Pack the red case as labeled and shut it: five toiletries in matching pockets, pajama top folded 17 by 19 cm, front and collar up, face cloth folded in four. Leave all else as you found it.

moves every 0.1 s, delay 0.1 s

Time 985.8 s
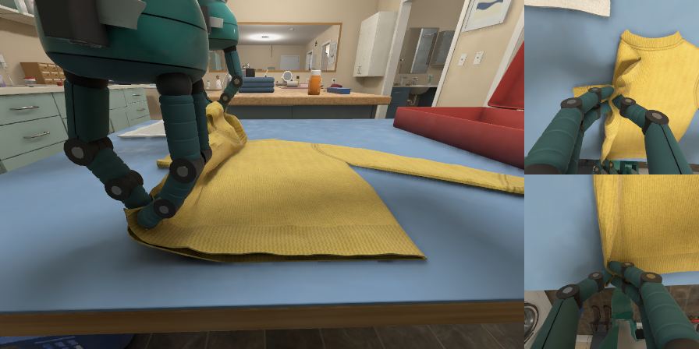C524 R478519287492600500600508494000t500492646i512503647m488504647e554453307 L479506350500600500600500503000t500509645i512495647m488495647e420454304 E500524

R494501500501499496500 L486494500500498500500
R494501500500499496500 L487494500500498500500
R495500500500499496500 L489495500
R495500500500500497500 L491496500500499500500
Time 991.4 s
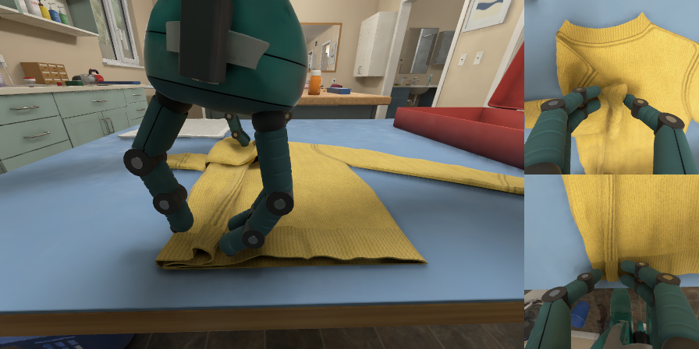C524 R492523285482598500598517489026t500478645i512521647m488521647e573456306 L499522349500600500600500493031t500525645i512476646m488476647e437462308 E500524

R508500500500500496500t500501500m500499500 Lt500498500i500502500m500502500
R507500500500500496500 L501500500t500495499i500504500m500505499
R507500500500500496500 L501500500t500492498i500506499m500507498
R506500500500500497500 L501499500500500499500t500501500i500499500m500499500
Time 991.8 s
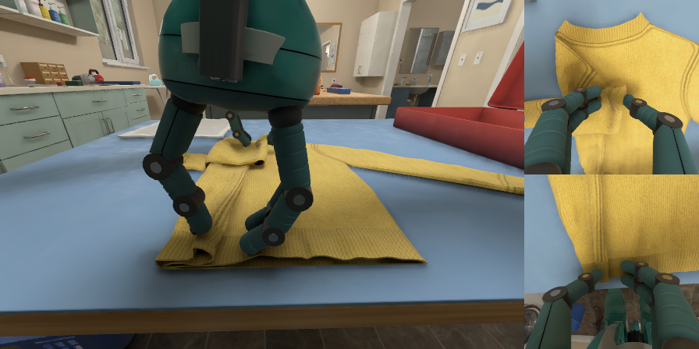C524 R494523285487599500599513489025t500479645i512520646m488520647e573455306 L500521349500600500600500493026t500522645i512479646m488479646e438462308 E500524

R505500500500500497500 L501499500
R503500500
R502500500500500499500
hold
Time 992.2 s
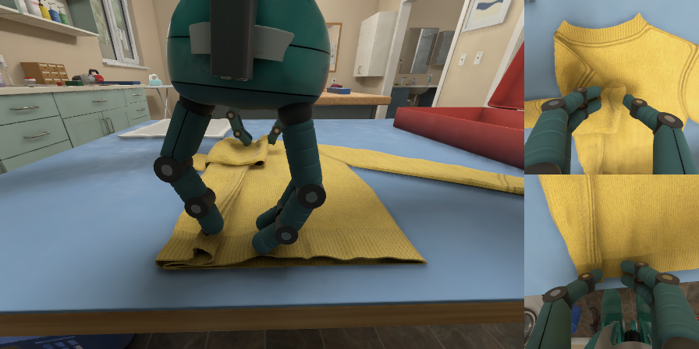C524 R497523285491600500599509489025t500479645i512520646m488520647e573454306 L500521349500600500600500493029t500524645i512477646m488477646e438462308 E500524

hold
hold
R500498501t500491500i500508500m500508500 L500498500t500509500i500491500m500491500
R502496501500500499500t500487500i500513500m500513500 L500495500t500510500i500490500m500490500
R504491502500500498500i500512500m500512500 L500491500
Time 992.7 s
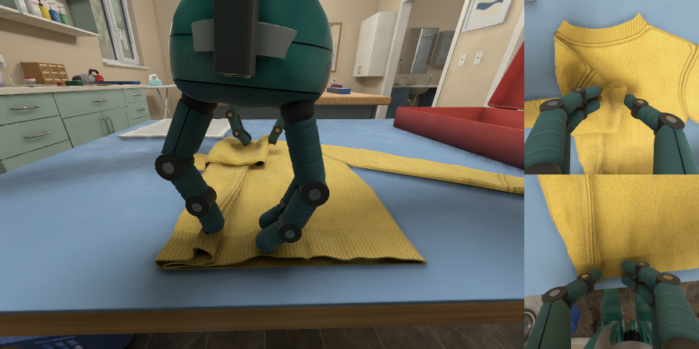C524 R497522286492600500599508489036t500473646i512526647m488526647e573453306 L500520349500600500600500493041t500530645i512472646m488472647e438462308 E500524

R505486503500500497500 L500487500
R507482506500500496500 L500481501
R510479507500500495500 L500478501
R513479508500500496500 L498478501
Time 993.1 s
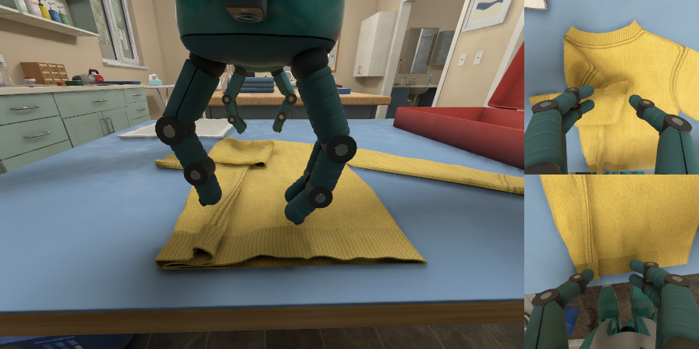C524 R500516287496600500599504489050t500466645i512533647m488533647e574450306 L500514349500600500600500493049t500534645i512467646m488467647e438459308 E500524

R515481509500501497500e513484495 L494479501500500501500
R517483511 L490481501500497501500
R519485512500501499500 L487483500500494500500e489488498
R520486512500501500500 L484485501500492500500
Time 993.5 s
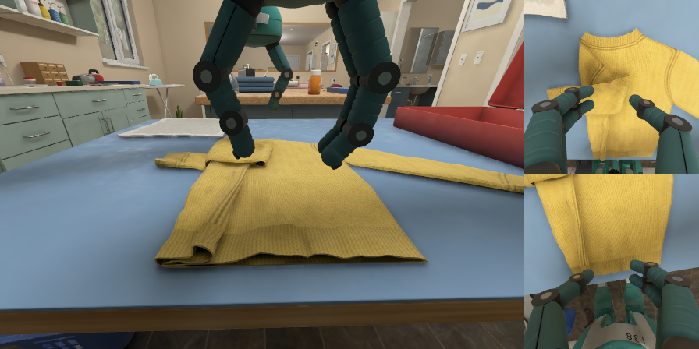C524 R508507292500600500599500488050t500466645i512533647m488533647e582443302 L496504349500600500600500497049t500534645i512467646m488467647e435453307 E500524

R520486512500501500500 L481487501500492500500
R520487513 L480488501500492500500
R520486513500501500500 L479488501500492500500
R520486512500502500500 L479488501500491500500
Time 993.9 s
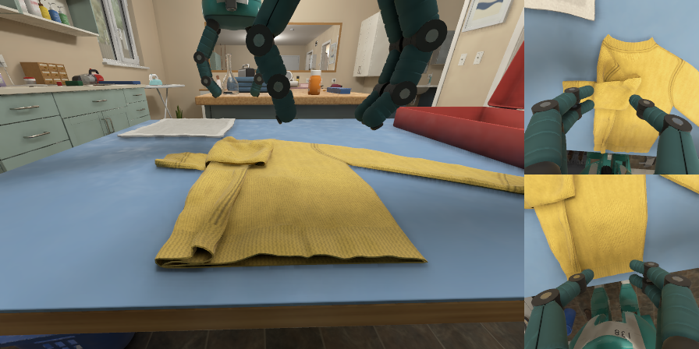C524 R517501298499600500599501487050t500466645i512533647m488533647e592441298 L488499350500600500600500510049t500534645i512467646m488467647e428450306 E500524

R520487512500502499500 L479488501500491500500
R520487513 L479489501500492500500
R520486513500501500500 L479489501500492500500
R520486512500502500500 L479488501500492501500
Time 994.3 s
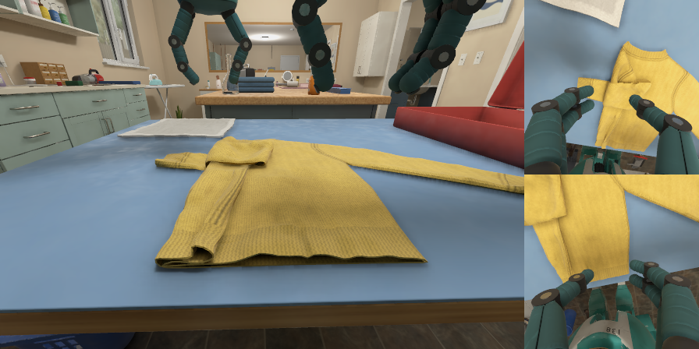C524 R525494303500600500599500484050t500466645i512533647m488533647e600439293 L478494350500600501597500522049t500534645i512467646m488467647e421447304 E500524

R519487512 L480488501500492501500
R516489511 L483490501500493500500
R513491508500501500500 L486492501500495500500
R509494505 L491495501500497500500
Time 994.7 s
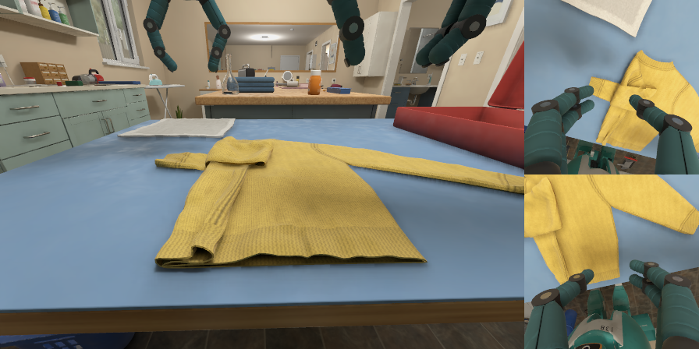C524 R533490307500600500598500483050t500466645i512533647m488533647e605438289 L471489351500600501595500532049t500534645i512467646m488467647e416445302 E500524

R505497503 L494497501500498500500
R502499502
hold
hold
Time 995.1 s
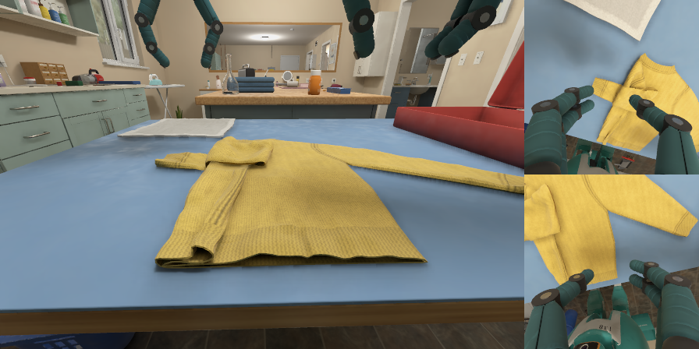C524 R534489308500600500598500482050t500466645i512533647m488533647e606438289 L469488351500600501594500534049t500534645i512467646m488467647e415445301 E500524

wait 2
L500501499t500496500i500504500m500504500
L499504498500501500500m500505500
L497508496499503500500t500496500i500504500
L496511495499504501500t500495499i500504499m500504499
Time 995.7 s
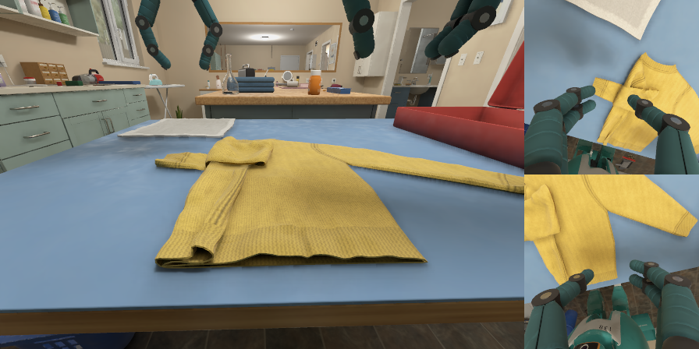C524 R534489308500600500598500482050t500466645i512533647m488533647e606438289 L469490350500600500595500532042t500530645i512470646m488471647e414446301 E500524

L496515493500505501500t500499500i500502500m500501500
L495518491500507501500t500495499i500504500m500504499
L494519490500507501500t500501501i500500501m500499501
L494519490499507501500
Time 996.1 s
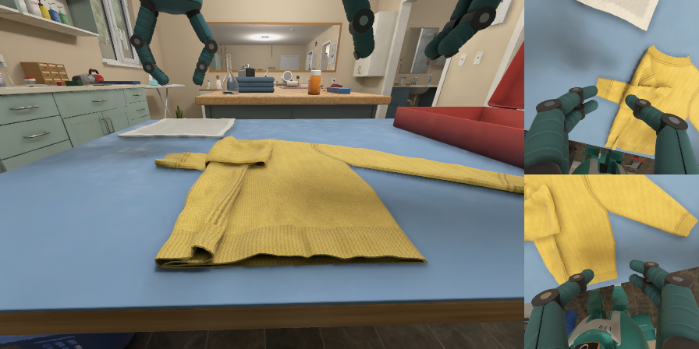C524 R534489308500600500598500482050t500466645i512533647m488533647e606438289 L467497346498600500597502523036t500527645i512474646m488474646e410449300 E500524

L494519491499507501500
L494520491499507501500m500499500
L494520490500507501500
L494519490500507501500
